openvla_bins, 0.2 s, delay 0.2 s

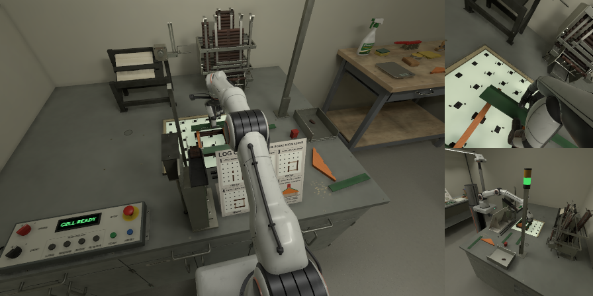R -53 -121 1115, 5 85 53, -18 -51 84, 15, tips 25 40 155, 25 90 156, 9 63 95, -14 59 84, -31 58 77. Base. Head -12 47. Camera 1642, 0 -68 -73

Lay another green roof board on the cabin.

127 129 129 118 126 128 0 128 128 128 128 128 128 128 128 128 128 128 128 128 128 128 128 128 128 128 128
